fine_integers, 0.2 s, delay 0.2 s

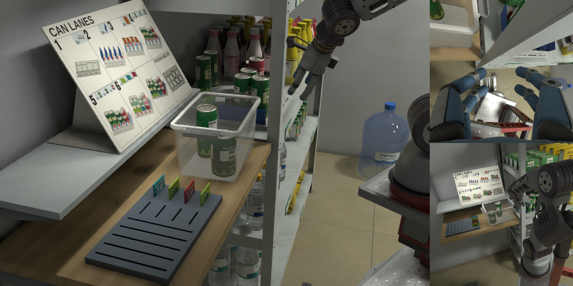R 407 -344 188, -14 -52 -85, -82 -42 39, 50, tips 18 -33 146, 18 33 147, -18 32 146, -18 -33 147. Base. Camera 1387 407 600, -59 -68 -44, -75 66 -1
40737,-34363,18808,22607,-12620,1805,4956,1824,-3279,14642,1842,3276,14685,-1842,3243,14642,-1842,-3289,14652,0,0,0

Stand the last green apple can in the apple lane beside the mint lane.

52541,-36986,19484,25402,-12598,1001,4962,1825,-3299,14646,1842,3253,14658,-1842,3273,14646,-1842,-3257,14626,-5,13,1
